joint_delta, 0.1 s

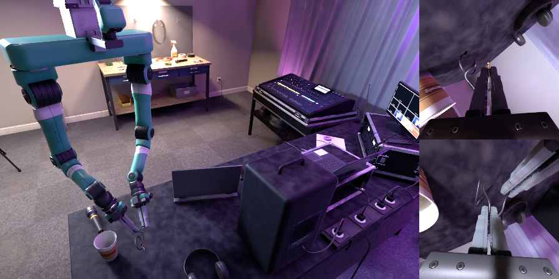R joints -8 -11 94 17 -49 23, 329 -101 130, 52 30 -80, 24 85 47, 4. L joints -54 0 54 81 29 -99, 321 -44 110, 83 -33 -46, 55 65 52, 5. Torso joints 444. Base. Camera 1018 -356 1007, -60 61 -52, 70 71 2

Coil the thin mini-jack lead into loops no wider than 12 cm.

R499501501497498252496 L481469546539514468495
